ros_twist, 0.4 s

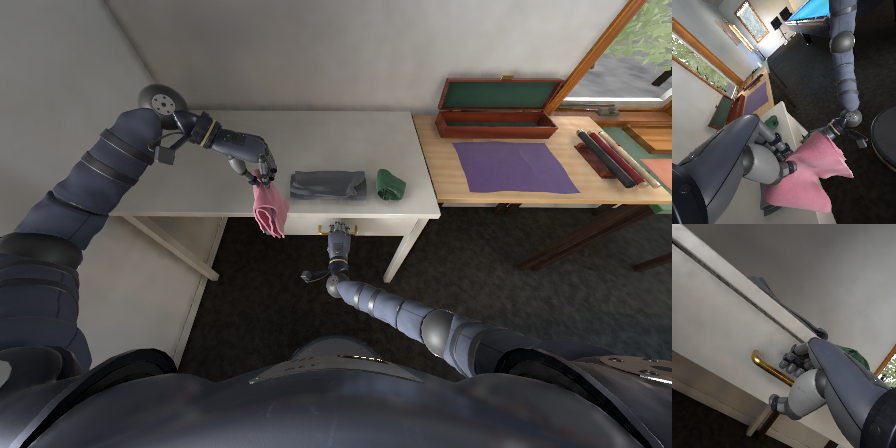R 546 6 703, 70 0 -71, 71 0 70, 42, tips 15 18 124, 21 75 125, 4 75 125, -13 76 122, -28 78 109. L 500 173 1037, 0 -14 -99, -3 99 -14, 4, tips 17 -32 125, 20 -51 126, 3 -50 126, -13 -47 121, -28 -49 109. Base. Head 0 57. Camera 121 1 1438, 54 0 -84, 0 -100 0

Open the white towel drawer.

right_twist: {linear: {x: 0.002, y: 0.000, z: -0.004}, angular: {x: 0.00, y: 0.00, z: -0.02}}
right_gripper: {position: 0.042}
right_thumb: {thumb_x: 0.000, thumb_y: 0.000, thumb_z: 0.000}
right_index: {index_x: 0.000, index_y: 0.000, index_z: 0.000}
right_middle: {middle_x: 0.000, middle_y: 0.000, middle_z: 0.000}
right_ring: {ring_x: 0.000, ring_y: 0.000, ring_z: 0.000}
right_little: {little_x: 0.000, little_y: 0.000, little_z: 0.000}
left_twist: {linear: {x: 0.000, y: 0.000, z: 0.000}, angular: {x: 0.00, y: 0.00, z: 0.00}}
left_gripper: {position: 0.000}
left_thumb: {thumb_x: 0.000, thumb_y: 0.000, thumb_z: 0.000}
left_index: {index_x: 0.000, index_y: 0.000, index_z: 0.000}
left_middle: {middle_x: 0.000, middle_y: 0.000, middle_z: 0.000}
left_ring: {ring_x: 0.000, ring_y: 0.000, ring_z: 0.000}
left_little: {little_x: 0.000, little_y: 0.000, little_z: 0.000}
cmd_vel: {linear: {x: 0.000, y: 0.000}, angular: {z: 0.000}}
head: {pan: 0.00, tilt: 0.00}
